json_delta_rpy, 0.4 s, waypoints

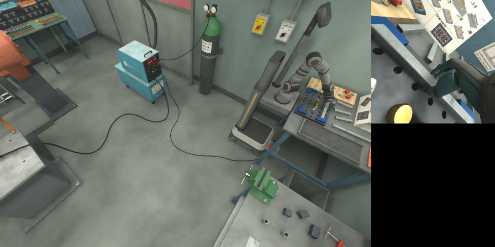R 405 113 219, 0 0 -100, 100 4 0, 24, tips 13 22 105, 18 59 106, 3 58 105. Base. Camera -5 -1397 1325, -36 43 -83, 78 63 -2

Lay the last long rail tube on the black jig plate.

{"arm": {"position": {"x": 20.8, "y": -15.4, "z": 27.4}, "rotation": {"roll": 1.6, "pitch": -1.2, "yaw": -9.2}, "grip": 0.46, "thumb": {"thumb_x": 0.0, "thumb_y": -7.0, "thumb_z": 0.0}, "index": {"index_x": 0.0, "index_y": 5.5, "index_z": 0.0}, "middle": {"middle_x": 1.0, "middle_y": 5.4, "middle_z": 0.1}}, "base": {"forward": 0.0, "left": -0.1, "turn_left": 0.0}}
